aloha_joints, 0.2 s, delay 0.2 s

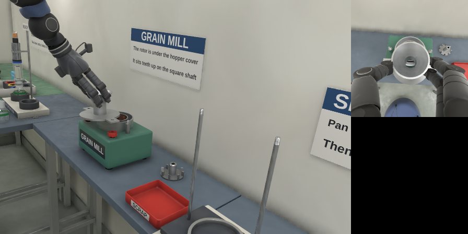R joints 137 16 -122 130 -59 -10 -73, 685 -8 224, 57 2 -82, 4 -100 0, 55, tips 0 -40 176, 15 43 179, -15 34 177. Torso joints 553. Base. Camera 280 -866 482, 63 71 -31, 76 -64 9
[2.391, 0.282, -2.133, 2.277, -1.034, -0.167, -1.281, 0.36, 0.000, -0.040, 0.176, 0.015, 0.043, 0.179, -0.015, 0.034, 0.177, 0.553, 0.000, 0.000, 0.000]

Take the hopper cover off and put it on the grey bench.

[2.394, 0.283, -2.131, 2.278, -1.036, -0.163, -1.282, 0.26, 0.000, -0.027, 0.174, 0.015, 0.028, 0.176, -0.015, 0.027, 0.176, 0.554, 0.000, 0.000, 0.000]
